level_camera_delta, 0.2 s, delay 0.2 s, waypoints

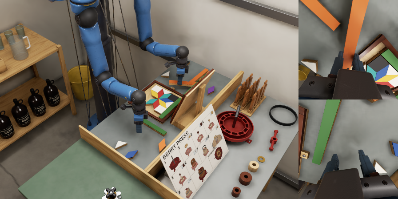R -47 1289 1129, 1 100 1, -7 1 -100, 53. L 201 1278 1503, 0 100 0, -13 0 -99, 26. Base. Camera 1349, 0 69 72, 100 0 0

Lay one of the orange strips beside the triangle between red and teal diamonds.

R470500400499477500500 L450500490500534501474 B499500500
